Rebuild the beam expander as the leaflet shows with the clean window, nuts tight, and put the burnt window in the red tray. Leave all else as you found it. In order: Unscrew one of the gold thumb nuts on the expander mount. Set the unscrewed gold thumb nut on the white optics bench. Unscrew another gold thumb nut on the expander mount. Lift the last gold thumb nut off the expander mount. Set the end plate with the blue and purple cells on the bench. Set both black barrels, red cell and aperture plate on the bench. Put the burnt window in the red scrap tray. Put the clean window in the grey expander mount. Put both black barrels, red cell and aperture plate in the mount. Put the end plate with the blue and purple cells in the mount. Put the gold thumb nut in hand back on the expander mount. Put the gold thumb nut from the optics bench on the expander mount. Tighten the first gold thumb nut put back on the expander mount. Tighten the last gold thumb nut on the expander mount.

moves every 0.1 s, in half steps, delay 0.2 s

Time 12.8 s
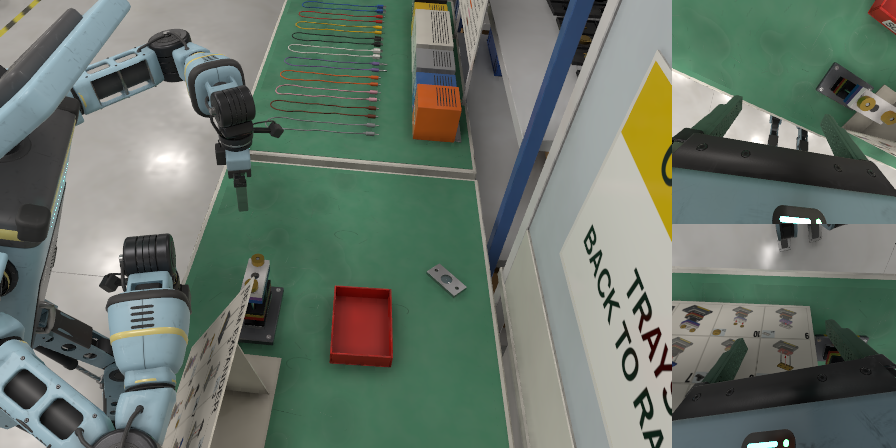C545 R434724398500600501482499598110e439692324 L457709482500600500518500402110e414663545

hold
B499501496
B497504485
B495508470
B493512455
B491515443
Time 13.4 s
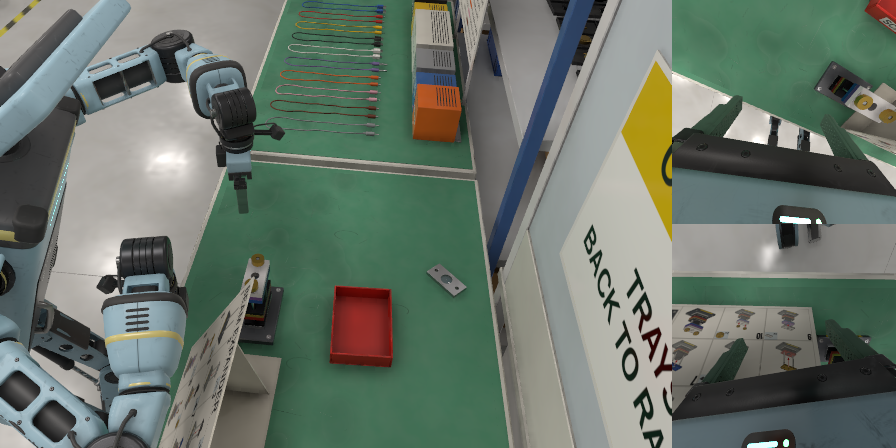C545 R431724395500600501486499599110e433692321 L458709479500600500514500401110e417663543

B490518435
B489520430
B489520428
B489519429
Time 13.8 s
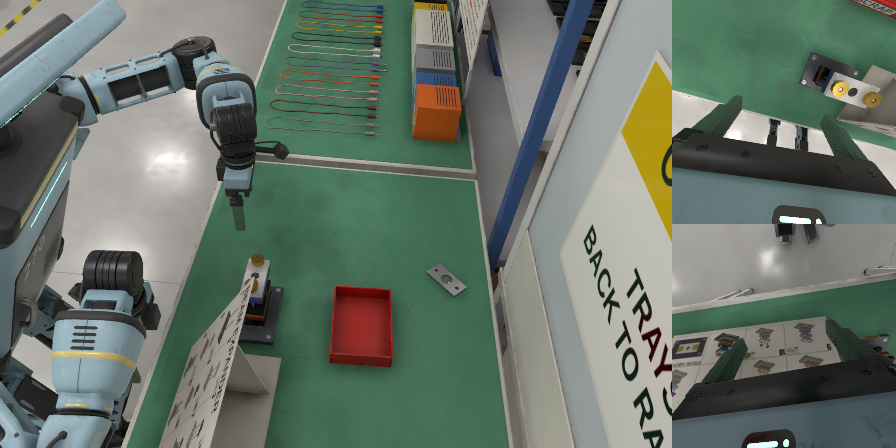C545 R418724387500600501505499600110e407692314 L460708464500600500495500400110e433663535

B490518433
B491516442
B493513453
B495509466
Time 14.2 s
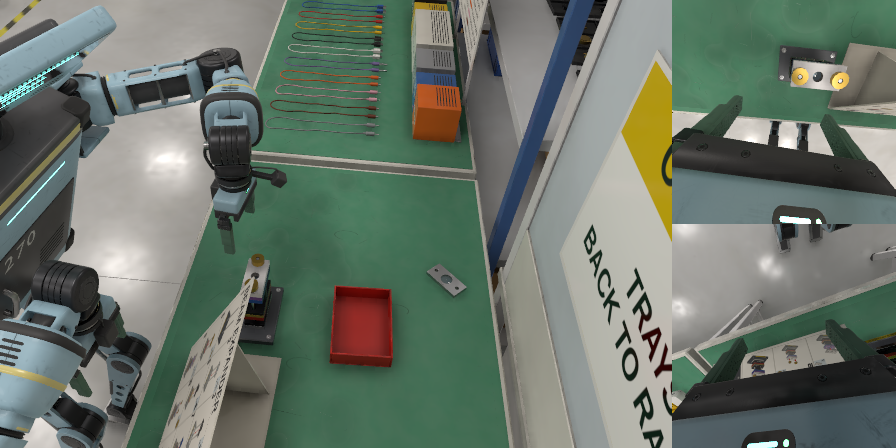C545 R403724381500600501525499597110e377692312 L460708448500600500475500403110e447663523

B497505481
hold
hold
hold
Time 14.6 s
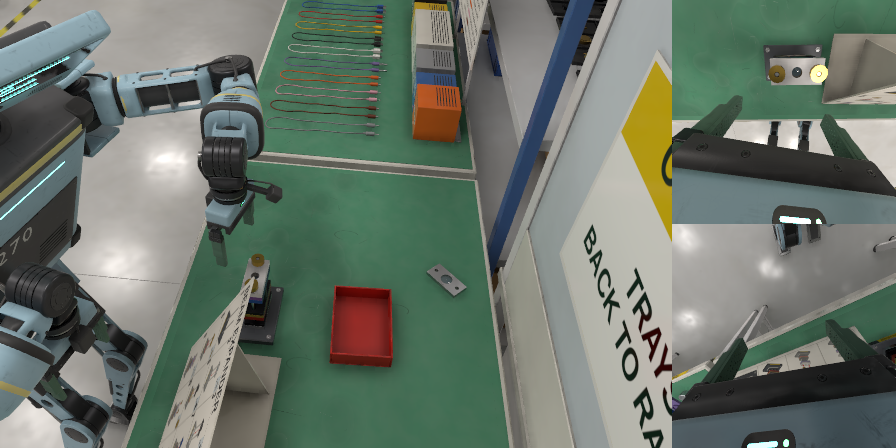C545 R398724380500600501532499595110e368692312 L459708443500600500469500405110e451663518

hold
hold
R505494503500522500500e507478497 L503502502500506500494
R513488506500546500500e513454494 L508506502500514500481
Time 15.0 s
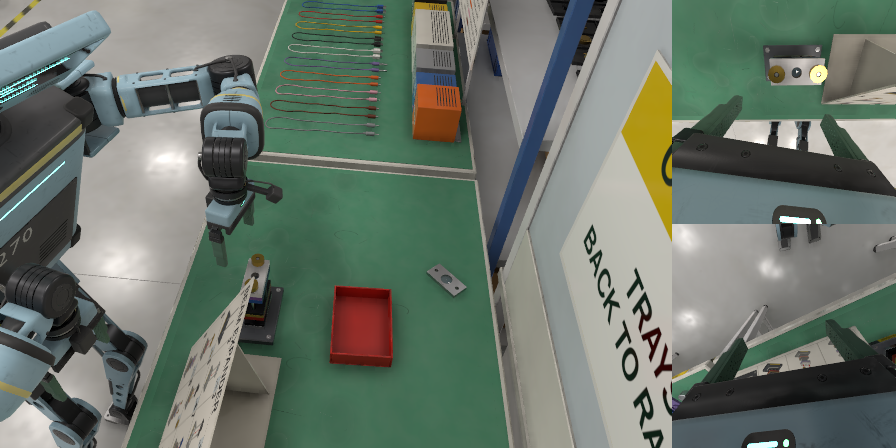C545 R398724380500600501531499595110e368692312 L459708443500600500469500405110e451663519

R524482507500574500500e518428494 L512510503500522500500
R529478510500594500500e522432499 L517514503500528500484
R530474511500604500500e525458508 L519514504500530500500
R530476511500608500500e527480514 L519516504500532500485
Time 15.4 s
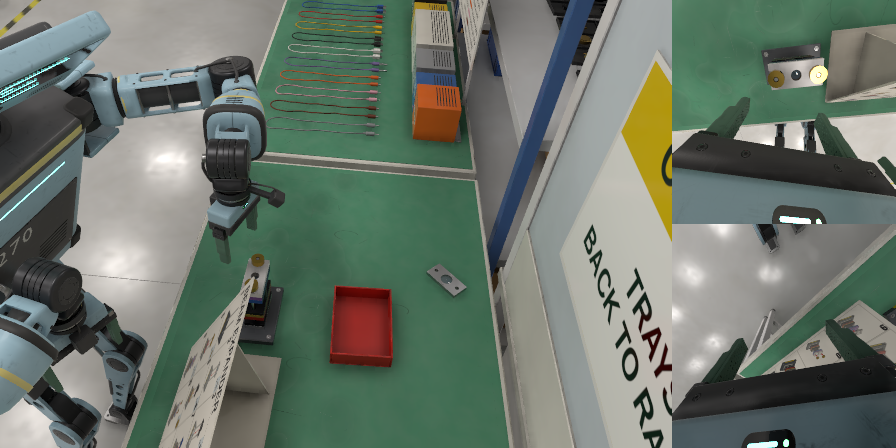C545 R403720381500600500573500568110e372680312 L462710444501600500455500411077e451664519

R532476512500608500500e527484514 L519512504500532500500
R532476512501608498500e524478514 L519514504500532500487
R530474511501606498500e519460511 L520514505500532500500
R530474511500606500500e519458511 L519512504500530500494
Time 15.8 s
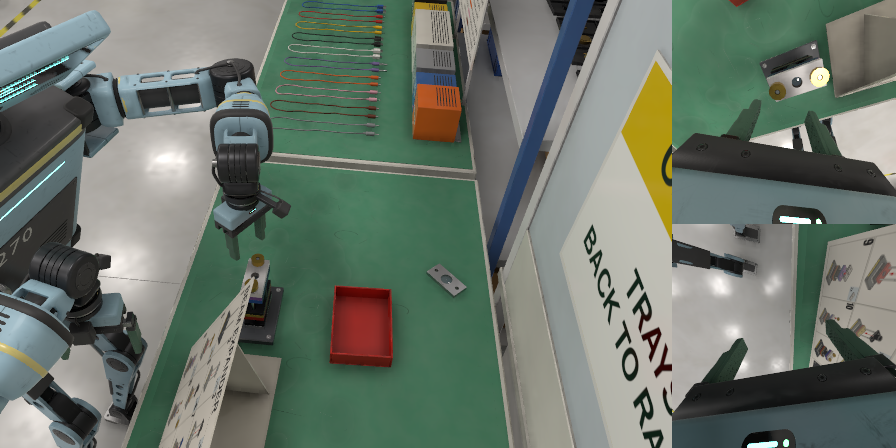C545 R409715384500600500600500494110e377675315 L466714445500600500435500424050e451666519

R530476511500608500500e521470515 L512510503500522500500
R530476511500606500481e522476518 L508508502500516500500
R530474511500606500500
R530476511500606500460 L502502501
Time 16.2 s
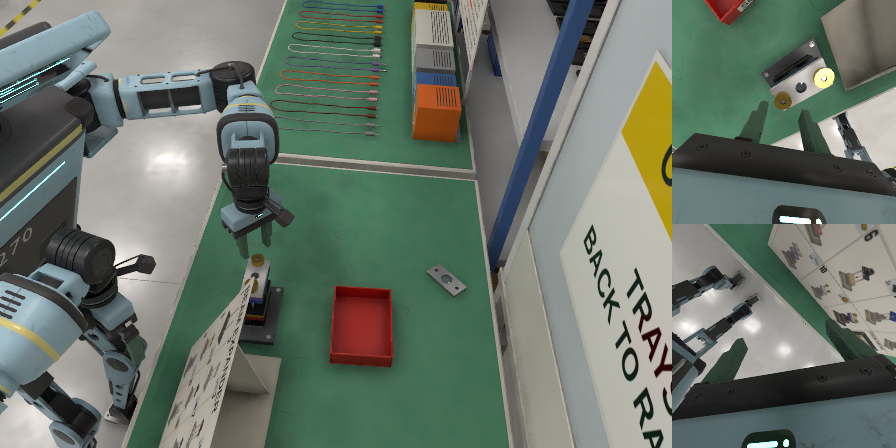C545 R416709387500600500566500425108e382668318 L469716445500600500422500437044e451667520

R530476511501606498466
R530476511501602498465
R523482509500582500500
R516488505500556500500
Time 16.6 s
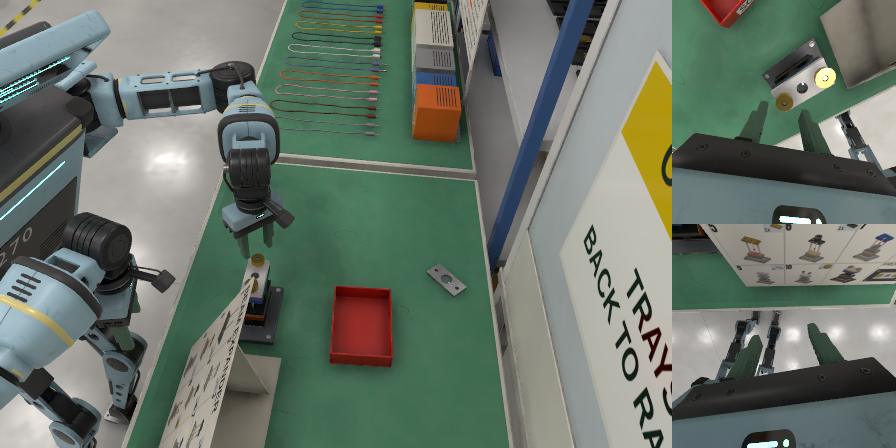C545 R422704389500600500494500400050e386664322 L469716445500600500422500437044e451667520

R508494502500530500500
Re501490503
R500500500
hold
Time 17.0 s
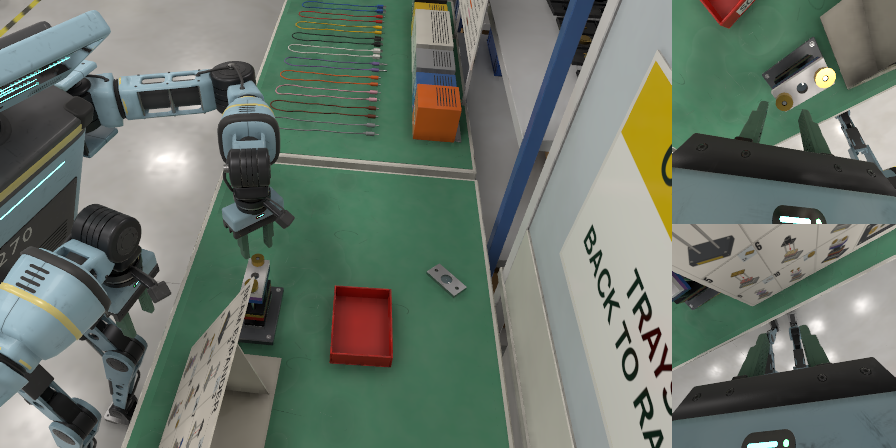C545 R424702390500600500467500406044e387662324 L469716445500600500422500437044e451667520

L500502500500502500500
L500504500500506500500
L501510498500512500497
L501520498500520500500
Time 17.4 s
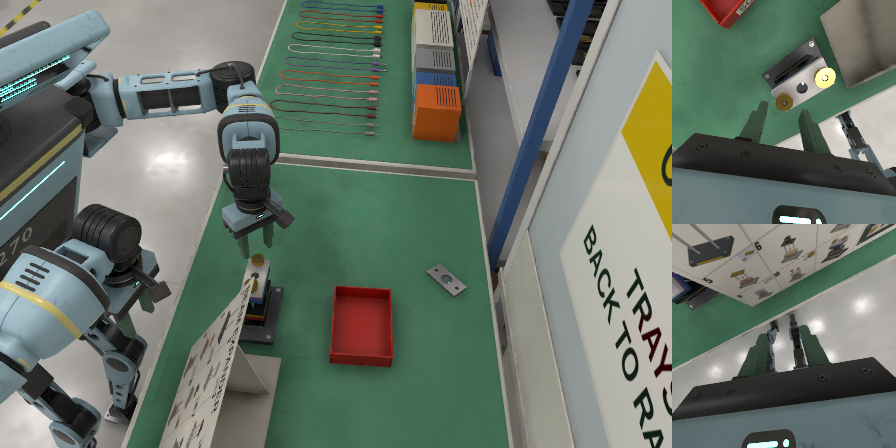C545 R425702390500600500468500405044e387661323 L469716445500600500421500439044e451667520

L498526499499526502500
L498524499499524502500
L500520500498518499500
L500520500
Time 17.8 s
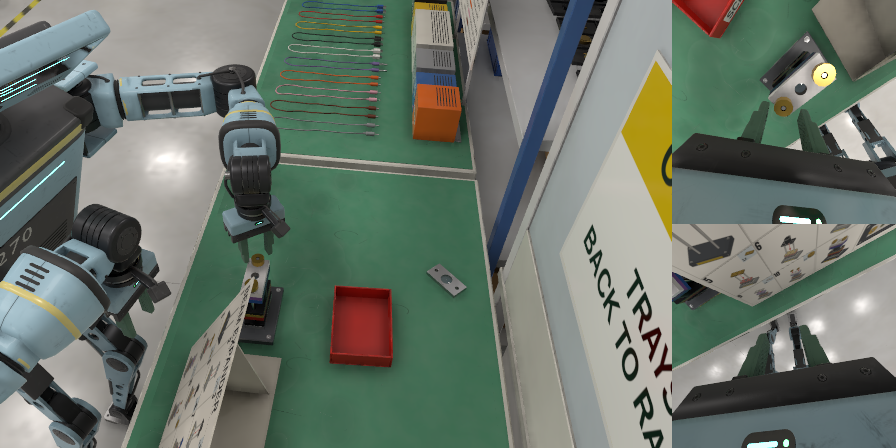C545 R425702390500600500468500405044e387661323 L469721445499600500412499453041e451670520

L500520500500504500475
L500514500
hold
hold
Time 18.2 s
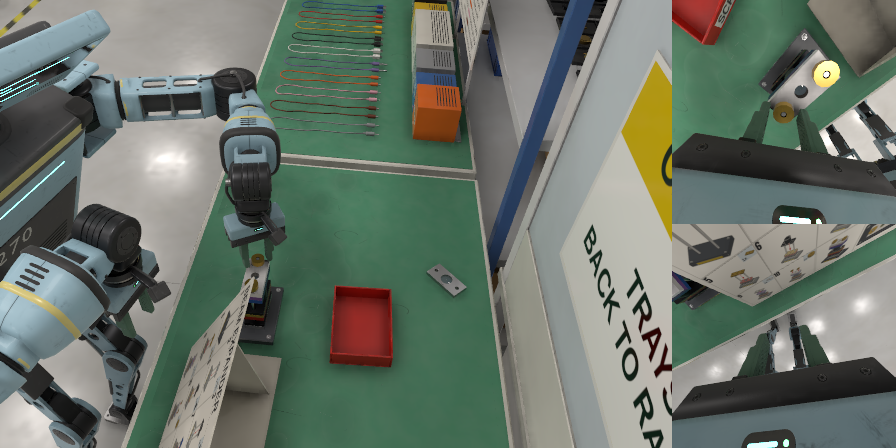C545 R425702390500600500468500405044e387661323 L469725445500600500410500457027e451672520

L500500500500494500500
L500500500500474500500
L500500500500448500500
L500500500500416500500
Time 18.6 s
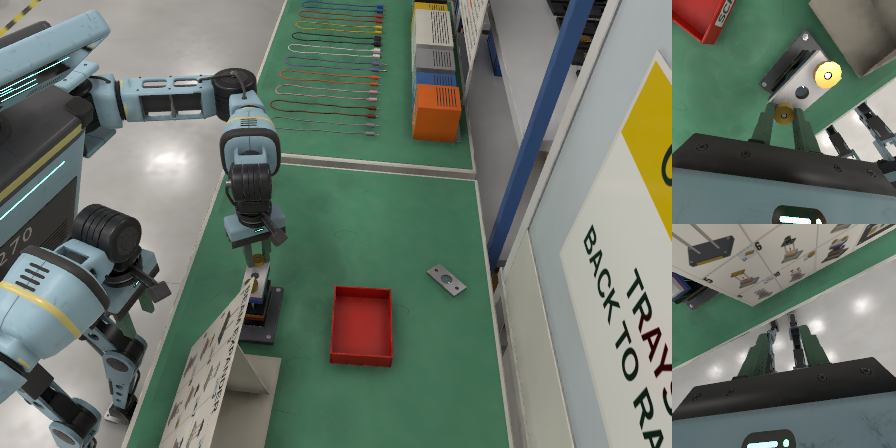C545 R425702390500600500468500405044e387661323 L469725445500600500413500451026e451672520

L501500498500392500500
L501500498500382500500e500496500
L500500500500382500500
L500500500499382502500
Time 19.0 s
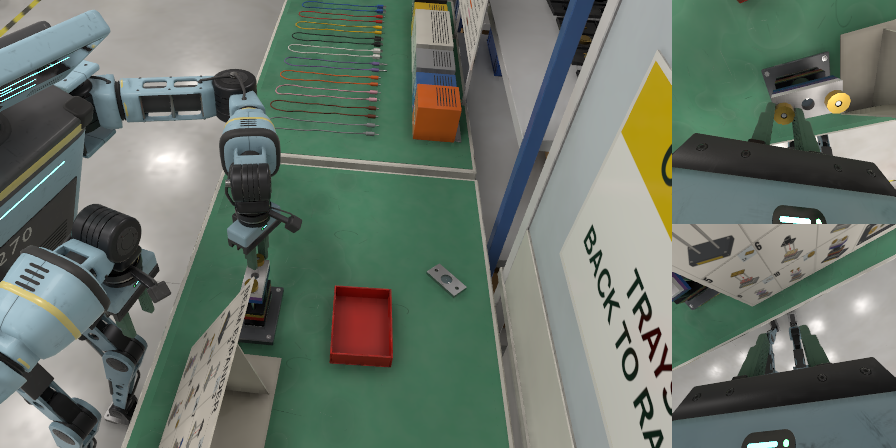C545 R424702390500600500468500405044e387661323 L469725445500600500467500406025e451672520

L500500500499380502500
L500500500500382500500
L500500500500382500500e501496498
L500500500501382503500
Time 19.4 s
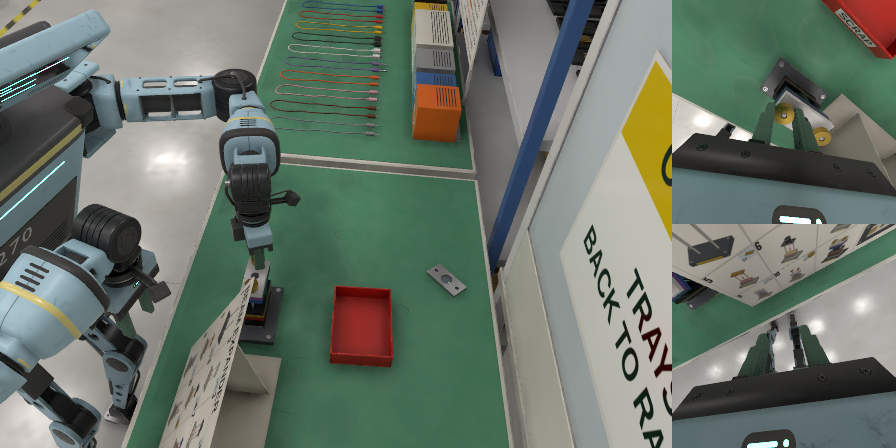C545 R424702390500600500468500405044e387661323 L469725445501600500552499414025e451673520

L500500500500382500500
L500500500500382500500
L500500500502382501500
L500500500502382501500
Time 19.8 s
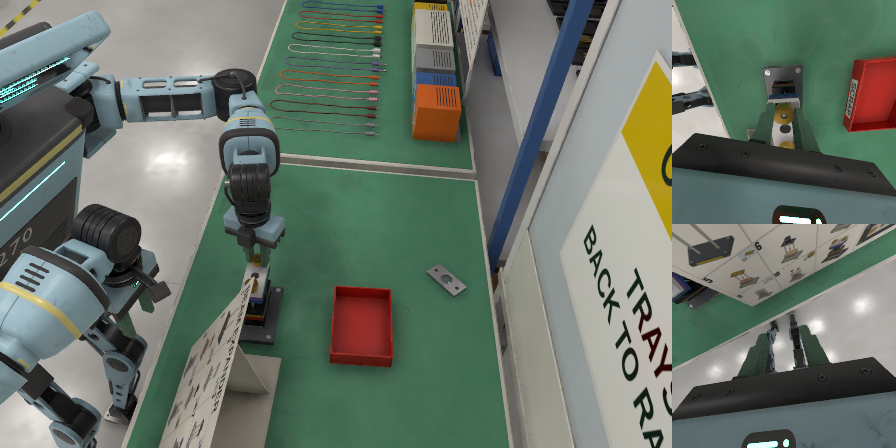C545 R425702390500600500468500405044e387661323 L469725445501600500599499485025e451673520

L500500500500380500500e500496500
L500500500500382500500
L500500500500382500500
L500500500500382500500
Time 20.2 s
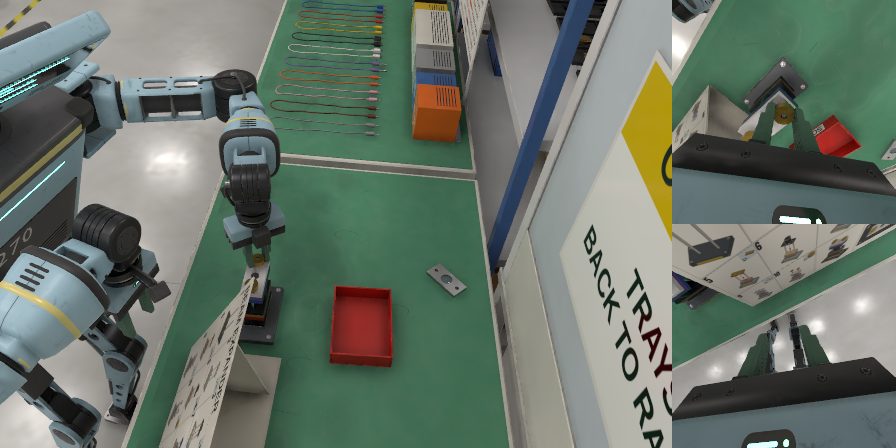C545 R425702390500600500468500405044e387661323 L469725445500600500575499566025e451672520

L500500500499382502500
L500500500499382502500e500496500
L500500500500380500500
L500500500500382500500
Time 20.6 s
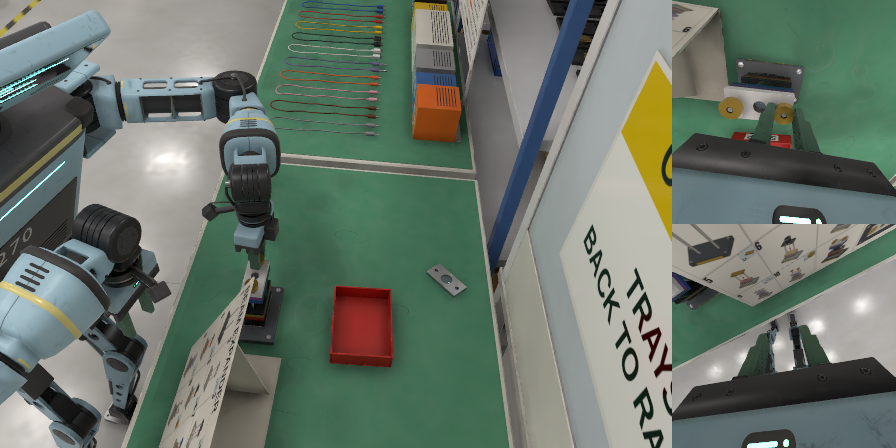C545 R425702390500600500468500405044e387661323 L469725445500600500497500600025e451673520

L500500500499382502500
L500500500499382502500
L500500500502386501500
L500500500502406501500e500496500
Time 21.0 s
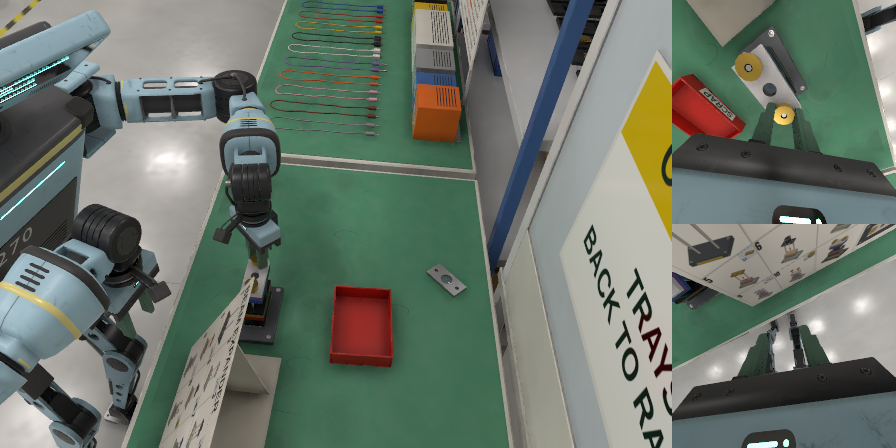C545 R424702390500600500468500405044e387661323 L469725445500600500421500561025e451673520

L500500500499432502500
L500500500499464502500
L500500500500488500500
hold
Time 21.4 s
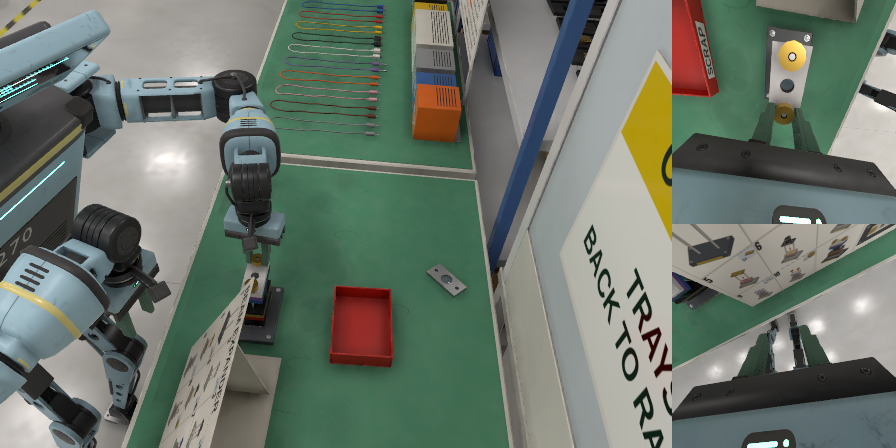C545 R424702390500600500468500405044e387661323 L469725445500600500401500514025e451673520

hold
L500500500500524500512
L500500500500552500500
L500500500500584500500
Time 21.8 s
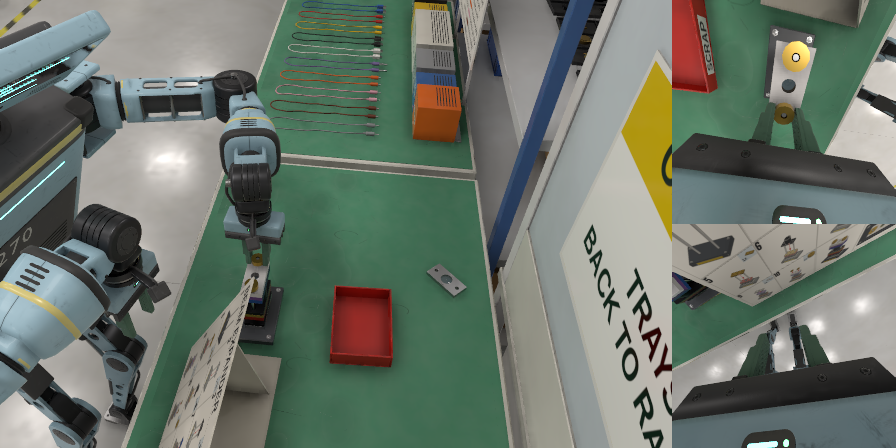C545 R425702390500600500468500405044e387661323 L469725445500600500402500519033e451673520

L500500500500606500500
L500500500500616500500
L500500500500618500500e501494498
L500500500500618500500
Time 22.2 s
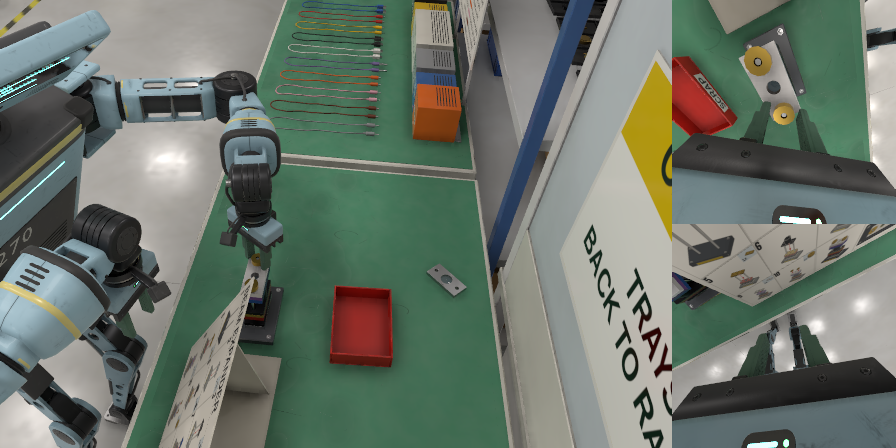C545 R425702390500600500468500405044e387661323 L469725445500600500440500580037e451673520

L500500500500620500500
L500500500500620500500
L500500500498618499500
L500500500498618499500e499494502
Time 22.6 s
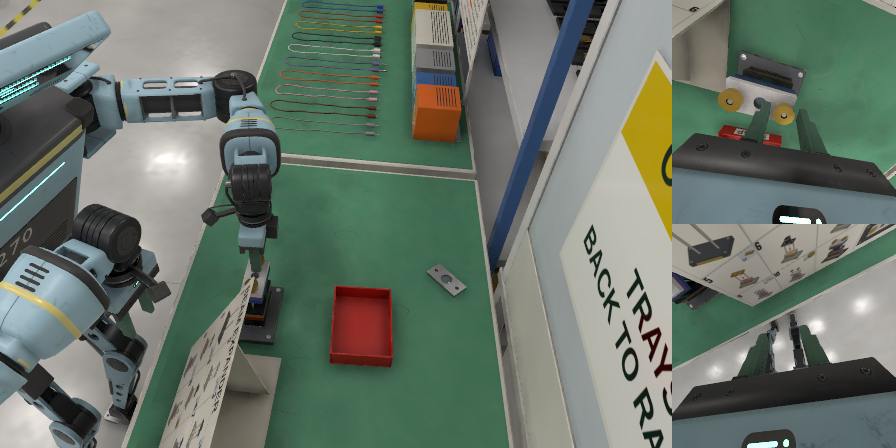C545 R425702390500600500468500405044e387661323 L469725445500600501524499597037e451673519

L500500500500620500500
L500500500500618500500
L500502500500618500500
L500500500500620500500
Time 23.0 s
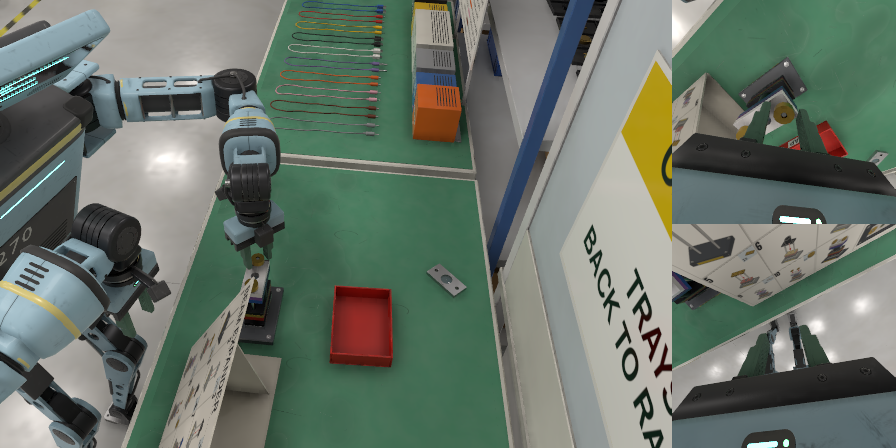C545 R424702390500600500468500405044e387661323 L469725445500600501590499543037e451672519

L500500500500620500500
L500500500500618500500e501494503
L500500500500618500500
L500500500500618500500
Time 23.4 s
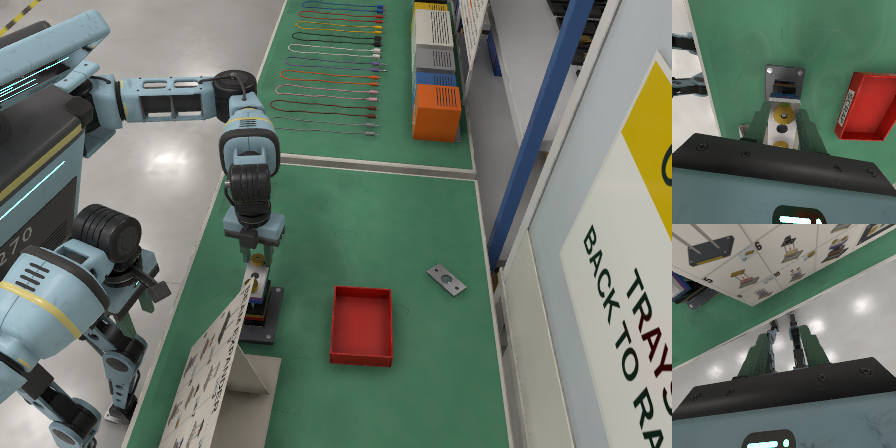C545 R425702390500600500468500405044e387661323 L469725445501600500591500458037e451672520

L500498500497620501500
L500500500499620502500
L500500500500618500500e500494500
L500500500500618500500
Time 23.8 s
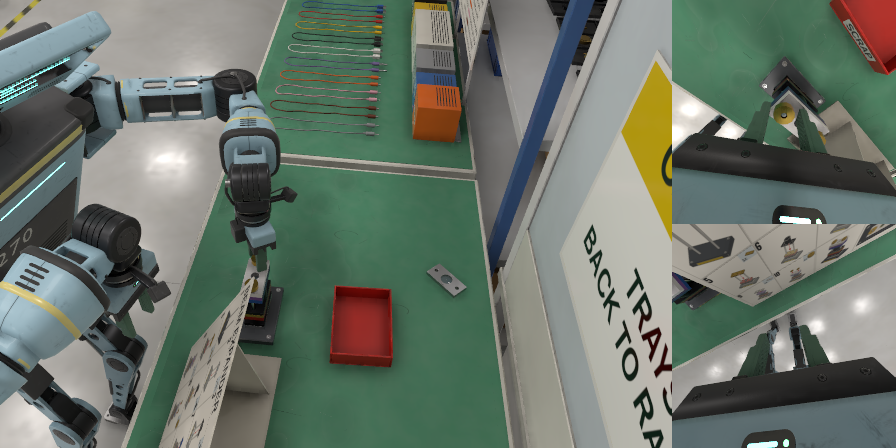C545 R425702390500600500468500405044e387661323 L469725445500600500524500403037e451673520

L500500500498620499500
L500500500498620499500
L500500500500614500500
L500500500500594500500
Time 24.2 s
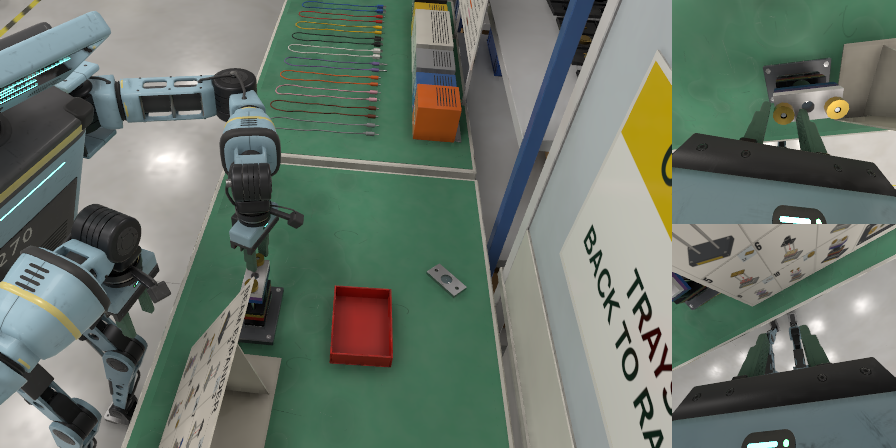C545 R425702390500600500468500405044e387661323 L469725445500600499440499420037e451672520

L500500500500564500484
L500500500500512500500e500492500
L500500500500462500500
L500500500500420500500
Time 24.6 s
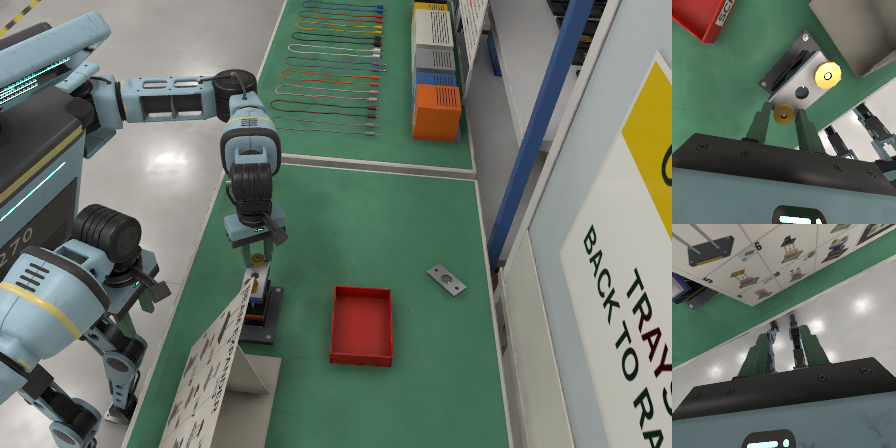C545 R425702390500600500468500405044e387661323 L469725445499600500411499454027e451672520

L500500500500394500500
L500500500502384501500
L500500500502380501500
L500500500500380500500
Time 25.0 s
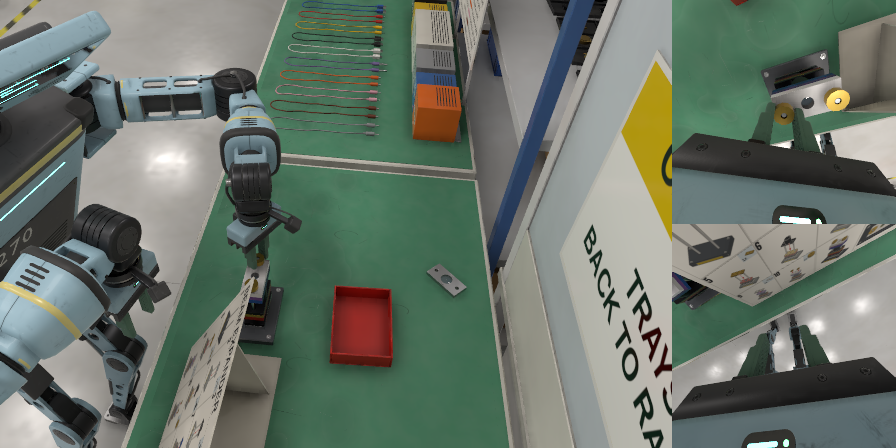C545 R425702390500600500468500405044e387661323 L469724445500600500463500407025e451672520

L500500500500380500500e500496500
L500500500502382501500
L500500500502380501500
L500500500500380500500
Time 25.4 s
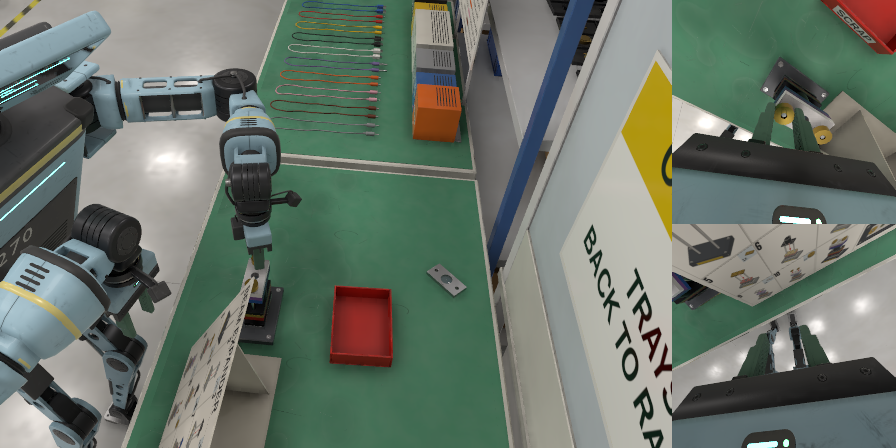C545 R424702390500600500468500405044e387661323 L469724445500600500549500413025e451672520

L500500500500382500500
L500500500502382501500e500496500
L500500500502380501500
L500500500500380500500
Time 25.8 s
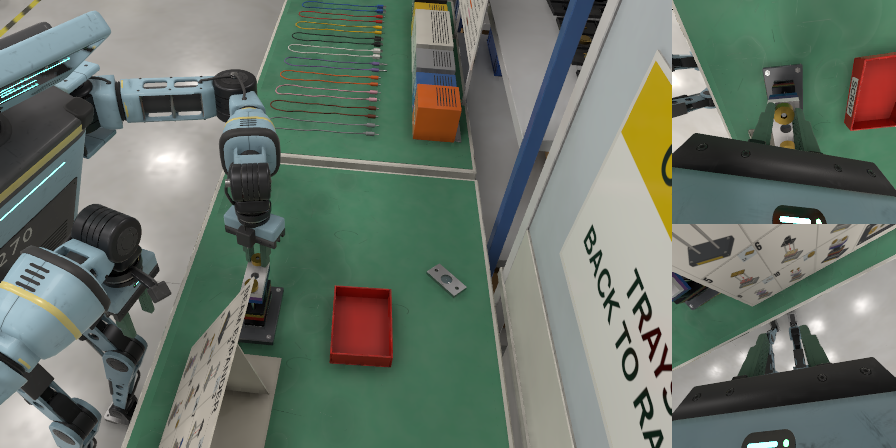C545 R425702390500600500468500405044e387661323 L469724445501600500598499482025e451672520

L500500500500380500500
L500500500500382500500
L500500500500380500500e500496500
L500500500500380500500
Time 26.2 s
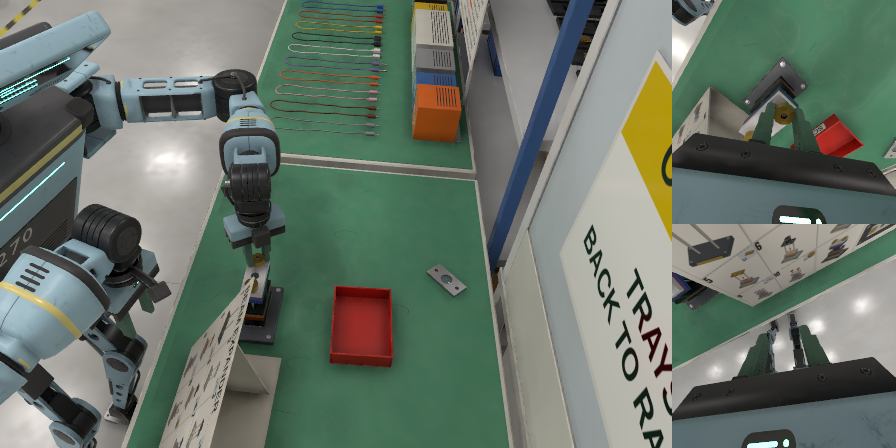C545 R425702390500600500468500405044e387661323 L469724445501600500576499565025e451673520

L500500500502382501500
L500500500501382503500
L500500500500380500500
L500500500500380500500
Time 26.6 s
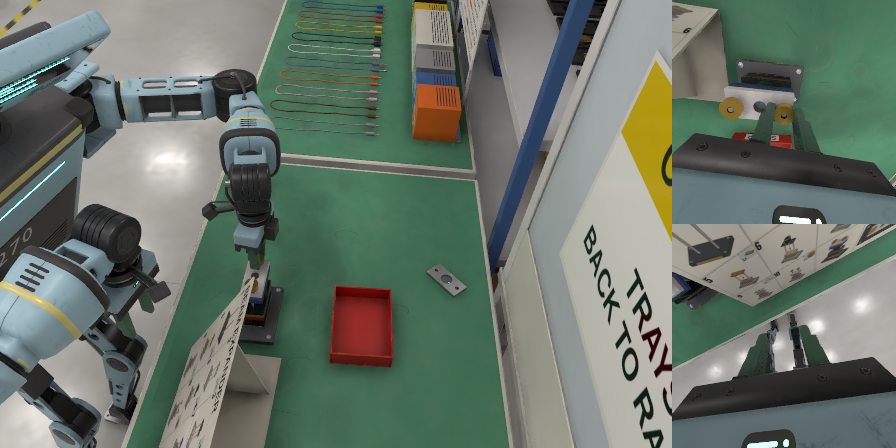C545 R425702390500600500468500405044e387661323 L469724445500600500498500600025e451673519

L500500500500382500500e500496500
L500500500502382501500
L500500500502384501500
L500500500500404500500
